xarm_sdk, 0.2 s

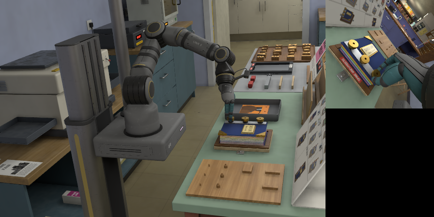R 396 -5 71, 0 0 -100, 16 -99 0, 10, tips 12 24 104, 13 55 105, 5 37 60. Base. Camera 635 -1274 588, -34 88 -34, 94 32 -10
arm.set_servo_cartesian([396.4, -5.4, 70.7, -180.0, -0.1, 9.3])
arm.set_gripper_position(101)
arm.move_thumb(12.3, 23.7, 104.4)
arm.move_index(12.6, 55.2, 105.1)
arm.move_middle(5.5, 36.5, 60.0)
base.move(0.0, 0.0, 0.0)

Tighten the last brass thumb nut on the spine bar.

arm.set_servo_cartesian([396.1, -5.4, 71.7, -180.0, -0.1, -9.7])
arm.set_gripper_position(0)
arm.move_thumb(14.3, 36.7, 100.4)
arm.move_index(14.6, 45.2, 102.1)
arm.move_middle(5.5, 36.5, 57.0)
base.move(0.0, 0.1, 0.0)
